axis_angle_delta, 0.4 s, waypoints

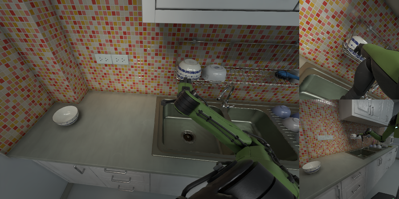R 470 -416 271, 30 -33 -89, 67 -59 45, 96, tips 15 -36 107, 21 130 107, 4 130 108, -13 131 105. Base. Head -29 43. Camera 122 -41 702, 64 -35 -68, -48 -88 0

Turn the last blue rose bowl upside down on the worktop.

position: 0.1 0.1 0.0; rotation: -0.88 0.16 -0.45 0.1; thumb: 0.0 0.0 0.0; index: 0.0 -0.1 0.0; middle: 0.0 0.0 0.0; ring: 0.0 0.0 0.1
base: 0.0 0.0 13.4
